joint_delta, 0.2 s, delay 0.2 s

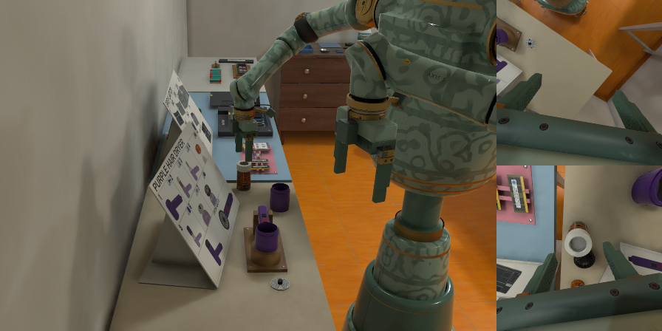R joints 15 74 -49 94 87 -68 38, 306 -483 127, 0 0 -100, 0 100 0, 71. L joints 77 54 -73 117 126 -121 103, 393 242 382, 0 0 -100, 0 100 0, 110. Torso joints 516. Base. Camera 895 914 780, -36 -83 -42, -92 39 2

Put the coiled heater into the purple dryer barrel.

R494483496479484514490500 L500499500499500500500500
